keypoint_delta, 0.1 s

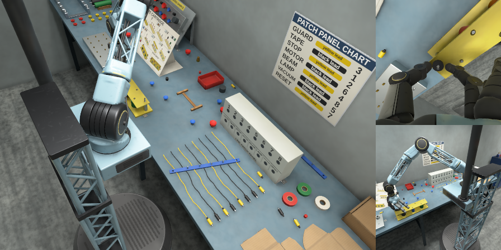R -341 1118 1417, -1 100 0, -23 -1 -97, 32, tips 0 -28 176, 30 125 156, 0 27 178, -30 125 157. Base. Camera 1228, 5 76 65, 100 -6 0

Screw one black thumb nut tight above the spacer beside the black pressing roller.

R499501499492500497508501509t500505500i500501500m500496500r500500500 B500500500
